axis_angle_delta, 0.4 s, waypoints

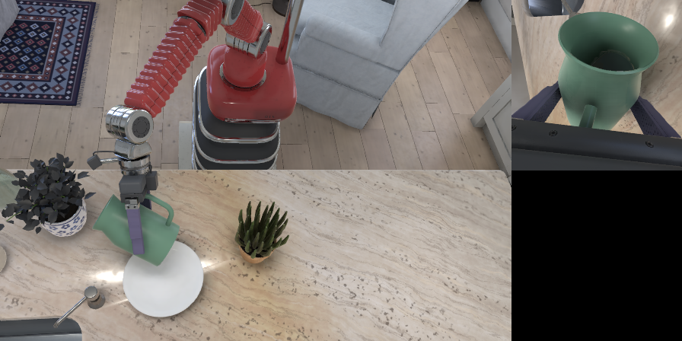R 749 -308 1045, 60 7 -80, -80 8 -59, 109. Camera 1164 -205 2032, -51 16 -85, 8 99 13

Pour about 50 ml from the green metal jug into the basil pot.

position: -0.3 -0.5 0.2; rotation: 0.92 -0.33 0.23 1.1; gripper: 10.0
